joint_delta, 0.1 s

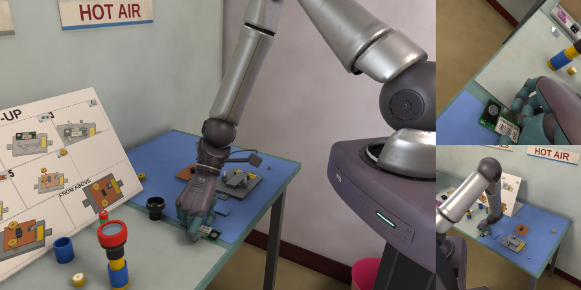R joints 65 58 18 110 -137 -30 35, 365 -188 777, -1 -1 -100, 64 77 -1, 21, tips 16 22 106, 17 73 106, 6 43 75, -10 40 66, -21 39 59. Torso joints 716. Base. Camera 489 396 1273, -23 -88 -42, -97 25 2

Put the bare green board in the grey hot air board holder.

R500503499499499504499497t500500500i500497501m500500500r501500500l501500501 B500500500
